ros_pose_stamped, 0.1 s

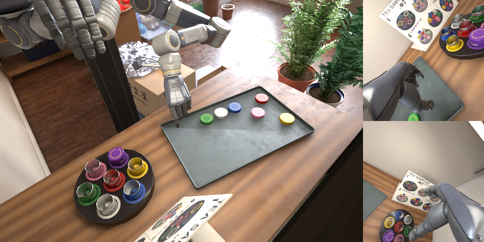R 532 -69 469, 0 0 -100, 100 0 0, 96, tips 15 -12 123, 21 106 124, 4 106 125, -13 107 122, -28 104 102. L 456 103 101, 2 -1 -100, -96 29 -2, 41, tips 15 -8 124, 15 -85 125, 6 -43 74, -10 -40 66, -22 -39 59. Base. Camera 934 -98 624, -62 29 -73, 49 87 -8
right_pose: {position: {x: 0.5322, y: -0.0690, z: 0.4693}, orientation: {x: -0.707, y: -0.707, z: 0.001, w: 0.000}}
right_gripper: {position: 0.0960}
right_thumb: {thumb_x: 0.0149, thumb_y: -0.0120, thumb_z: 0.1231}
right_index: {index_x: 0.0211, index_y: 0.1056, index_z: 0.1242}
right_middle: {middle_x: 0.0039, middle_y: 0.1063, middle_z: 0.1253}
right_ring: {ring_x: -0.0125, ring_y: 0.1067, ring_z: 0.1216}
right_little: {little_x: -0.0281, little_y: 0.1044, little_z: 0.1022}
left_pose: {position: {x: 0.4562, y: 0.1032, z: 0.1009}, orientation: {x: -0.596, y: 0.803, z: -0.010, w: 0.004}}
left_gripper: {position: 0.0407}
left_thumb: {thumb_x: 0.0152, thumb_y: -0.0084, thumb_z: 0.1243}
left_index: {index_x: 0.0149, index_y: -0.0848, index_z: 0.1253}
left_middle: {middle_x: 0.0062, middle_y: -0.0434, middle_z: 0.0740}
left_ring: {ring_x: -0.0096, ring_y: -0.0400, ring_z: 0.0662}
left_little: {little_x: -0.0215, little_y: -0.0388, little_z: 0.0592}
base: {forward: 0.0000, left: 0.0000, turn_left: 0.000}

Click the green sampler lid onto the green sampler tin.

right_pose: {position: {x: 0.5323, y: -0.0692, z: 0.4694}, orientation: {x: -0.707, y: -0.707, z: 0.001, w: 0.000}}
left_pose: {position: {x: 0.4550, y: 0.1539, z: 0.0992}, orientation: {x: -0.630, y: 0.776, z: -0.010, w: 0.008}}
left_gripper: {position: 0.0409}
left_thumb: {thumb_x: 0.0151, thumb_y: -0.0084, thumb_z: 0.1243}
left_index: {index_x: 0.0149, index_y: -0.0850, index_z: 0.1253}
left_middle: {middle_x: 0.0062, middle_y: -0.0437, middle_z: 0.0736}
left_ring: {ring_x: -0.0097, ring_y: -0.0400, ring_z: 0.0664}
left_little: {little_x: -0.0213, little_y: -0.0388, little_z: 0.0592}
base: {forward: -0.0001, left: -0.0001, turn_left: 0.000}
